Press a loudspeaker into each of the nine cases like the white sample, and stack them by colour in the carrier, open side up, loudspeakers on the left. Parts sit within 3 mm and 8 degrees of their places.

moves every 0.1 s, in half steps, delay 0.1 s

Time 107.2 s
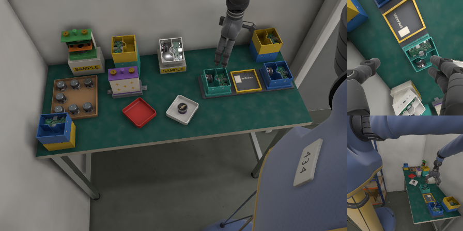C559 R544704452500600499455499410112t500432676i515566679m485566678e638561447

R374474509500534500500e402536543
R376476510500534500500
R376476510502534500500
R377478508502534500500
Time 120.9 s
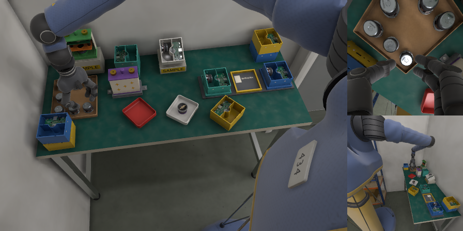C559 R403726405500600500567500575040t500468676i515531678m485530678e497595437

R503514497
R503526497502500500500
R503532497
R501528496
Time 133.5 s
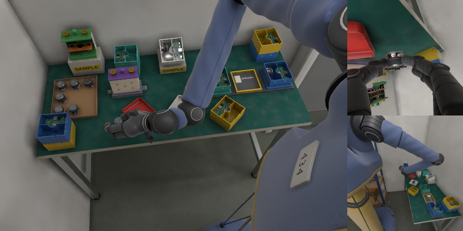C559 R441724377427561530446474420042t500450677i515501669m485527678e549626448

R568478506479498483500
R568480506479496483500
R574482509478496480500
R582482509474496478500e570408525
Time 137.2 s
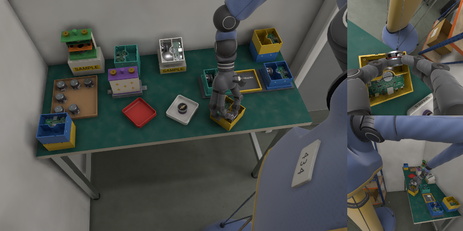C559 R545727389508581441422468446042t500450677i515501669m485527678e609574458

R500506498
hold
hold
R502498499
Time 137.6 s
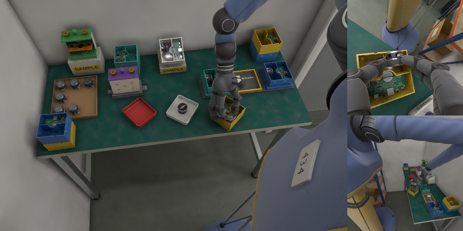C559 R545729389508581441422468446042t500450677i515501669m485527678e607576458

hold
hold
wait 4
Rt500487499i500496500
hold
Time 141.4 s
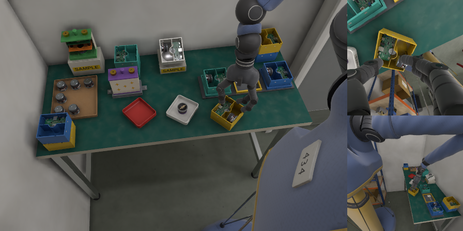C559 R556718396503597478595490470053t500438677i515500670m485527678e625561453

R517496506516410518500
R518498504517410514500
R517498506516410510500
R517498506515418508500e507498496
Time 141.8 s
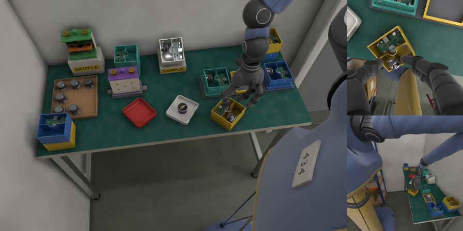C559 R559718399501600490594502535053t500438677i515500670m485527678e626559452

R513496505513430505500e512498495
R510496502512450503500
R506498499508468502500
R502498499502484500500
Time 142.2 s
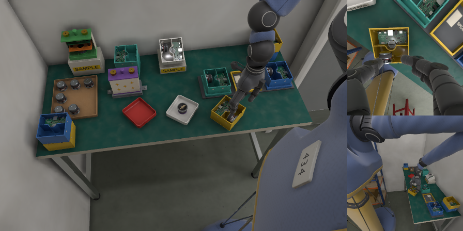C559 R561718400500600499569500572053t500438677i515500670m485527678e627559452

R500498498
R500498498500500500500
hold
Rt500516500i500525507m500517500
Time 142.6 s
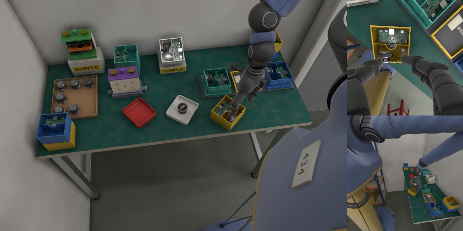C559 R562718400500600500566500575053t500438677i515500670m485527678e627559452

R501500496t500508499i500546508m500526500
R501506496t500497499i500553506m500530500
R501514496i500539502
R501520496502498500500t500493500
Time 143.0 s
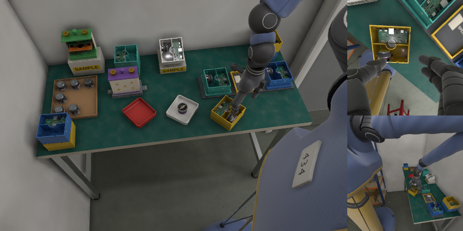C559 R562719400500600500566500575084t500443676i515546679m485554678e627559452

R501524496i500508499
R503524497
R504522499
R504520499
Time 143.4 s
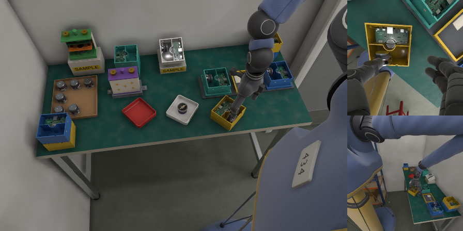C559 R562724400500600500565500576098t500439676i515559678m485559678e623562453

R504520499
R506526501
R508532502t500501501
R508532502
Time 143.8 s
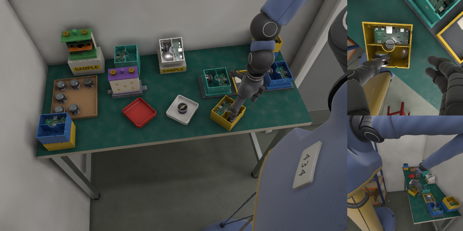C559 R562727400498600498565503576100t500437676i515559678m485559678e623562454

R508530500t500503502
R508528500t500504502
R508530500t500505502
R508530502
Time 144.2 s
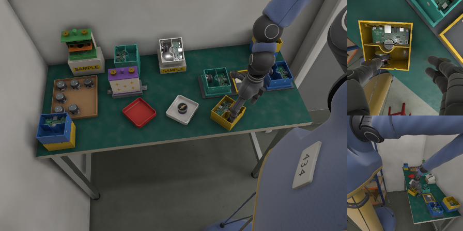C559 R562730400495600496565506576101t500436676i515559678m485560678e623562454

R508530502t500506502
R510528502t500506503
Rt500507503
hold
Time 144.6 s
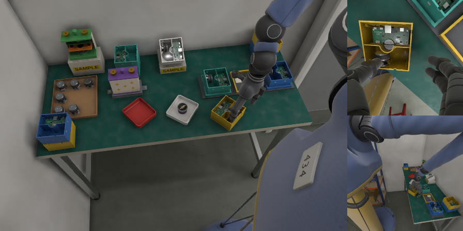C559 R562730400494600495565508576101t500436676i515559678m485560678e624562453

R508526500t500509503
R508514500
R506500499t500509503
R495480497t500510502
R477464494
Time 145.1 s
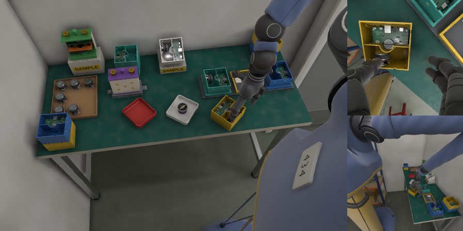C559 R563729400495600496565506576101t500437677i515559678m485560678e624561453

R451464489t500507500
R436474485t500497498
R442486486t500494498
R457492490t500494499
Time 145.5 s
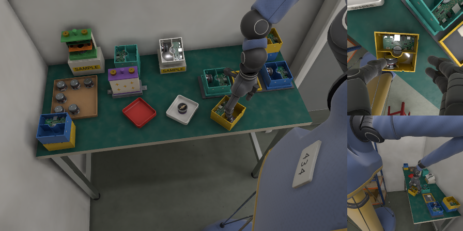C559 R554723399499600500565501576092t500446678i515559678m485560678e619566455

R479496493
Rt500498500
hold
hold
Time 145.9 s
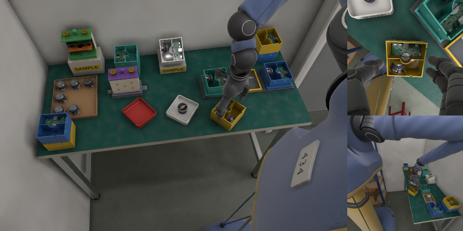C559 R548722398500600500565500576098t500440677i515559678m485560678e614570457

R502508499t500496500i500504500m500504500
R502522499500498500500t500493500i500507500m500507500
R500536498
R500544498
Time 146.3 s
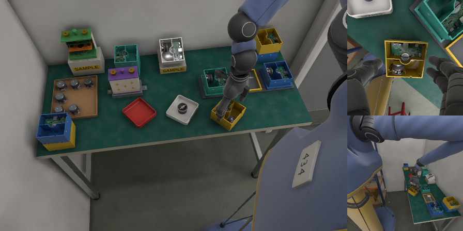C559 R549725398500600500565500576105t500436677i515563678m485563678e613571457

R500538498
R502524499
hold
R501500496
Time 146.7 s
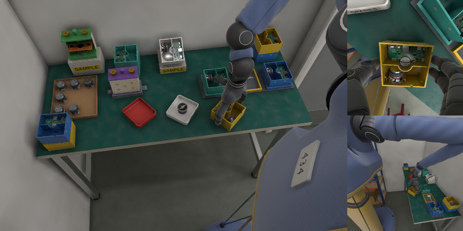C559 R549733398500600500564500576111t500432677i515566678m485566678e609575458

hold
hold
Rt500507500i500495500m500496500
Ri500489500m500488500
Ri500489500m500489500
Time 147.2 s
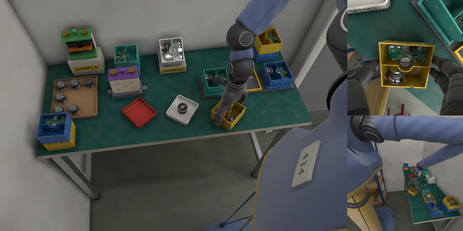C559 R549733398500600500564500576109t500434677i515565678m485566678e609575458

Rt500507500i500495500m500495500
Rt500499500i500499500m500500501
Rt500505500i500496500m500496500
Rt500511500i500491500m500491500
Rt500513500i500490500m500490499
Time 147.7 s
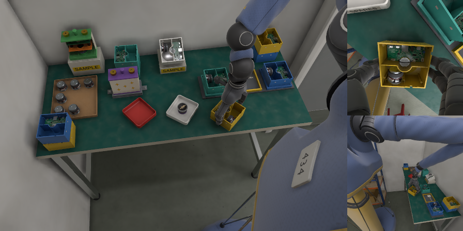C559 R549733398500600500564500576096t500439677i515557678m485557678e609575458

Rt500515499i500487499m500487499
R502488499500502500500t500515499
R504476501500506500500i500487500
R506462510500520500500t500516500
R511448521500538500500
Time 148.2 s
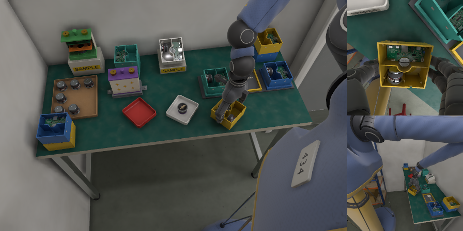C559 R549730398500600500567500574095t500439677i515556678m485556678e610574458

R518442537500560500500e567446479
R524442547500576500500e574440472
R526446555500588502500e575442468
R529452560500594500500e567446469
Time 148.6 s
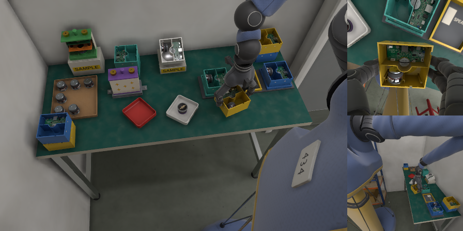C559 R553719407500600500593500536095t500439677i515556678m485556678e622564454

R527460560500596500500e563456468
R527466560500594500500e557462468
R527470562500594500500e550464471
R527474560500596500500e543470473
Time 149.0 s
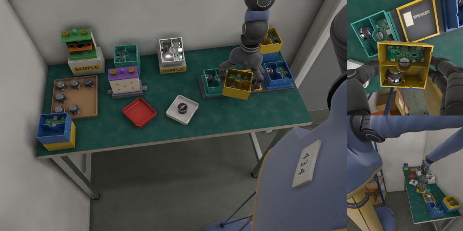C559 R558711421500600500595500468095t500439677i515556678m485556678e635554448

R527480560500596500500e537480476
R527488560500594500500e532484479
R526500555500586500500e520492486
R523514549500578500500e510500494
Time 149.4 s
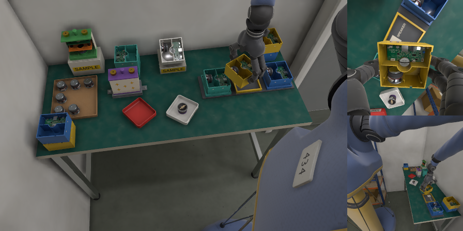C559 R564708434500600499552499415095t500439677i515556678m485556678e643549442

R516532537502560500500e495514505
R511548523502540500500e485522513
R506556510502520500500
R503552503
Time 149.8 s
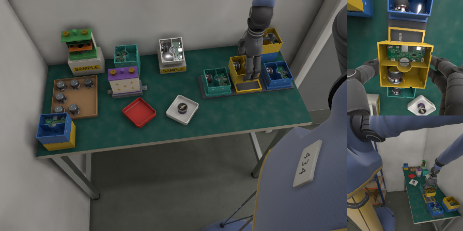C559 R567717441500600500515500401095t500439677i515556678m485556678e643551443

R500536498
R500518498
R499504498
hold
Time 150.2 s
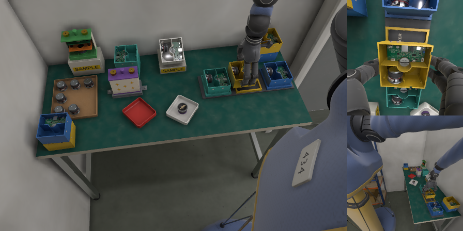C559 R567724441500600500514500401095t500439677i515556678m485556678e638554446

R501496496500500500500
hold
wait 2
R509498498
R517500498
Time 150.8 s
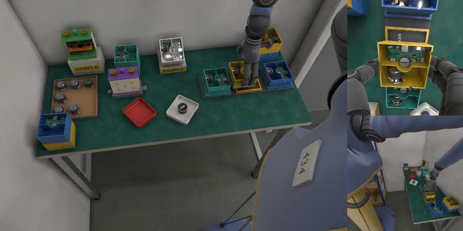C559 R567724441500600500514500401095t500439677i515556678m485556678e638554446

R527504498
R529506499500502500500
R523510497
R513514497
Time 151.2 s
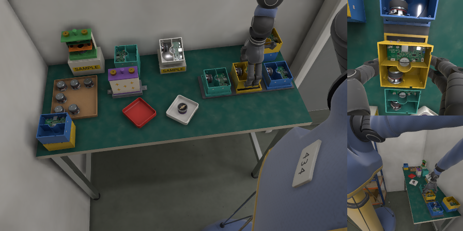C559 R572726441500600500514500401095t500439677i515556678m485556678e639553445

R505518497
R500518498
R498512500
R500506498
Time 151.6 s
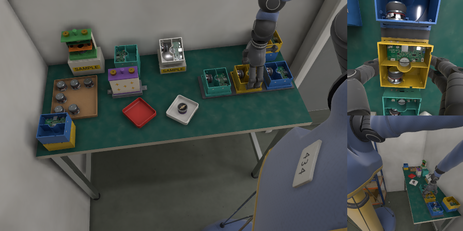C559 R573730441500600500514500401095t500439677i515556678m485556678e637554447

hold
hold
Rt500508500i500494500m500494500
Rt500501500i500501500m500501500
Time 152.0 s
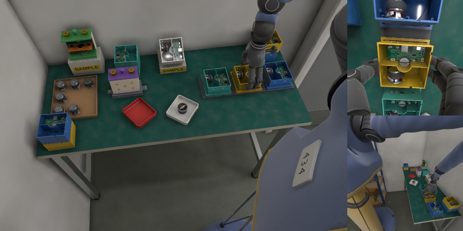C559 R573731441500600500514500401095t500439677i515556678m485556678e637555447

R500496498t500499500i500502500m500502500
R500494498t500498500i500503500m500503500
R500486498t500497500i500504500m500504500
R500476498t500493500i500508500m500508500e512496493
R500462498t500494500e522490487
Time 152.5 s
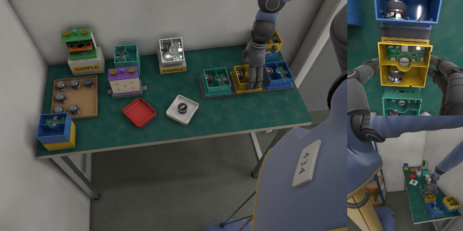C559 R573730441500600500514500401103t500435677i515560678m485560678e637554447

R500452498t500498500i500505500e531484481
R500456498
R500468498
R499484498
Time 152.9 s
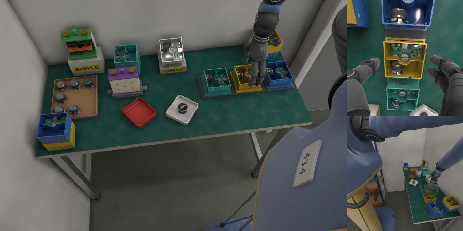C559 R574721441500600500514500401112t500432677i515566678m485566678e643551443

hold
hold
hold
R503486503500506500500
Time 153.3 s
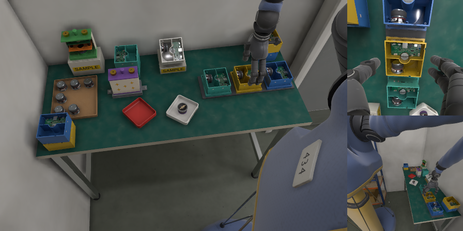C559 R573720442500600500514500401112t500432677i515566678m485566678e644550442

R509474512502516500500
R517458525504530501500
R524444538504542501500
R534432555506558501500e551470459
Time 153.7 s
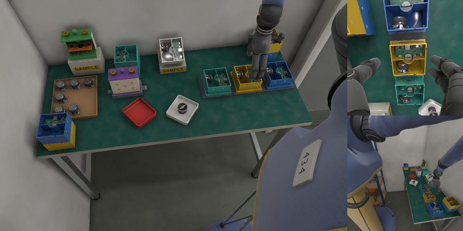C559 R576714446500600501498501400112t500432677i515566678m485566678e648547440

R542428565507570504500e559472450
R547436573507578506500e557478452
R548448577507582506500e544488461
R549470579509584506500e536504471
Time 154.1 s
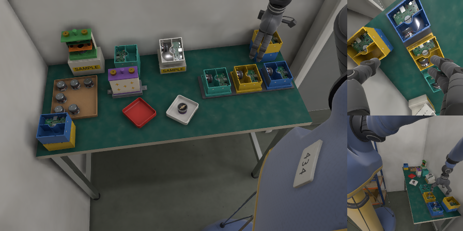C559 R584701460499600506448505414112t500432677i515566678m485566678e660540429

R547490579508584508500e525512481
R546512577508582510500e516524492
R543526570508576510500e511534498
R534532555506562508500e505538505
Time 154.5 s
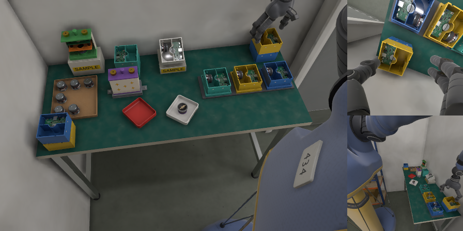C559 R594700477498599512409503460112t500432677i515566678m485566678e667542424

R525532541505546505500
R513524524503526503500
R506514510503512503500
R500504500502504500500
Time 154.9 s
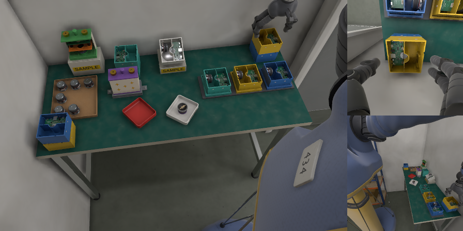C559 R599707486498599515401500488112t500432677i515566678m485566678e667547425

R500500498
hold
hold
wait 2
R497496497
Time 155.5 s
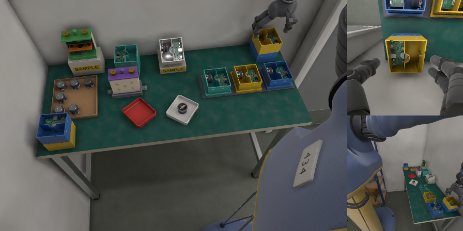C559 R600707486498599515401500489112t500432677i515566678m485566678e667548425

hold
hold
hold
R499510498500496500500
R497524497500492500500
